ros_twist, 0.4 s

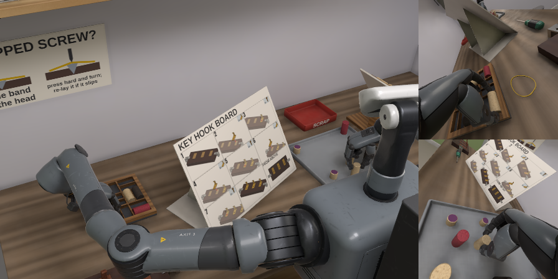R 426 -327 813, -1 0 -100, 53 85 0, 10, tips 17 27 124, 25 63 126, 6 44 75, -13 40 66. L 557 471 799, 0 1 -100, -20 98 0, 32, tips 17 -13 124, 26 -77 125, 6 -45 64, -14 -43 57. Base. Camera -441 627 1793, 72 -35 -60, -43 -90 1

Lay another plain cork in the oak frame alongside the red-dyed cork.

right_twist: {linear: {x: 0.000, y: 0.001, z: 0.050}, angular: {x: 0.00, y: 0.00, z: 0.00}}
right_gripper: {position: 0.000}
right_thumb: {thumb_x: 0.001, thumb_y: 0.020, thumb_z: -0.006}
right_index: {index_x: -0.003, index_y: -0.019, index_z: -0.005}
right_middle: {middle_x: 0.000, middle_y: 0.000, middle_z: -0.012}
right_ring: {ring_x: 0.000, ring_y: 0.000, ring_z: -0.012}
left_twist: {linear: {x: -0.001, y: -0.002, z: 0.112}, angular: {x: 0.00, y: 0.00, z: 0.00}}
left_gripper: {position: 0.040}
left_thumb: {thumb_x: 0.000, thumb_y: 0.007, thumb_z: 0.000}
left_index: {index_x: 0.003, index_y: -0.015, index_z: 0.000}
left_middle: {middle_x: 0.000, middle_y: 0.001, middle_z: 0.016}
left_ring: {ring_x: 0.000, ring_y: 0.003, ring_z: 0.013}
cmd_vel: {linear: {x: 0.000, y: 0.000}, angular: {z: 0.000}}
